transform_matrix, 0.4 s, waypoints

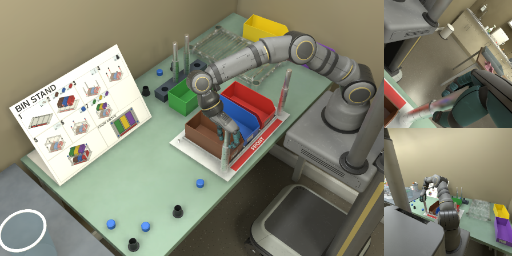R 262 407 170, 1 2 -100, -100 -6 -1, 25, tips 13 21 104, 18 58 105, 3 58 105. Base. Camera -198 1104 1146, 44 -51 -74, -75 -66 1
matrix: 0.065 -0.998 0.010 0.262 -0.998 -0.064 0.015 0.407 -0.014 -0.011 -1.000 0.170; gripper: 0.025; thumb: 0.013 0.021 0.104; index: 0.018 0.058 0.105; middle: 0.003 0.058 0.105
base: 0.000 0.000 0.000

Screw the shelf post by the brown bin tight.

matrix: 0.419 -0.908 0.000 0.262 -0.908 -0.419 -0.002 0.405 0.002 0.001 -1.000 0.169; thumb: 0.012 0.021 0.104; middle: 0.003 0.059 0.105
